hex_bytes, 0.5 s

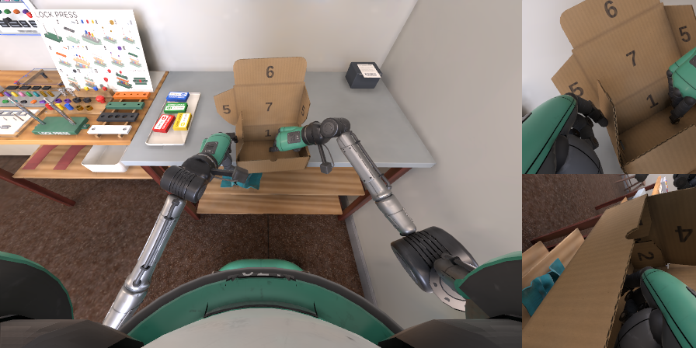R 82 490 416, -2 87 49, -100 0 -4, 49, tips 14 3 125, 15 90 125, 6 43 74, -10 41 67, -21 39 59. L -77 410 330, 25 88 40, -1 42 -91, 49, tips 15 -3 124, 14 -90 125, 6 -44 74, -10 -40 66, -22 -39 60. Base. Head 0 52. Camera 1306, 0 84 54, 100 0 0

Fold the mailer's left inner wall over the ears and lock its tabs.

800800800800800800A4E8008008008008008008008008008008008008008008008FB7549118115678A67B78008008008077FE811800800800800800800800800800800800800800800
